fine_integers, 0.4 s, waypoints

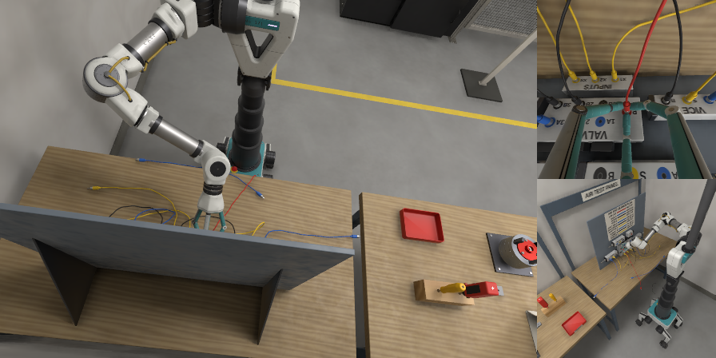R 684 -75 951, 69 -1 -73, 38 86 35, 13, tips 0 -11 200, 9 7 198, -14 8 200. Base. Camera 911 23 1964, -45 7 -89, -10 99 13
68446,-7457,95095,6488,23082,2446,1316,0,-1143,19998,913,728,19818,-1355,820,19981,0,0,0

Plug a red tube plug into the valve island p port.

69505,-7485,95172,6493,23089,2441,0,0,-354,19751,237,-421,19417,-1373,836,19988,-1,-11,-2
